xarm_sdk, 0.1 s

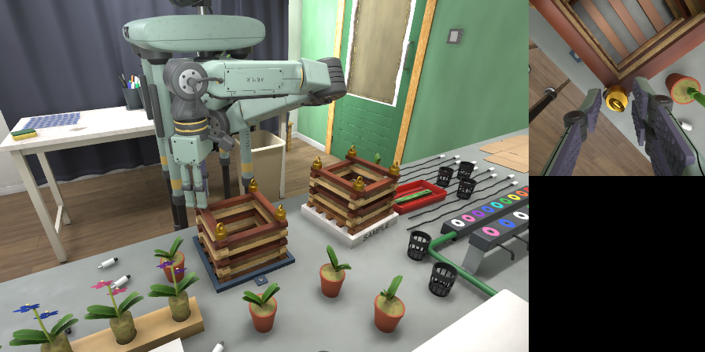R 538 -165 139, 0 0 -100, 77 -63 0, 32. Base. Camera 1097 -297 471, -79 41 -46, 47 88 -1
arm.set_servo_cartesian([537.9, -165.1, 139.0, 179.8, 0.1, 50.8])
arm.set_gripper_position(229)
base.move(0.0, 0.0, 0.0)

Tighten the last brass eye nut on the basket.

arm.set_servo_cartesian([537.9, -165.1, 139.0, 179.9, 0.1, 70.3])
arm.set_gripper_position(130)
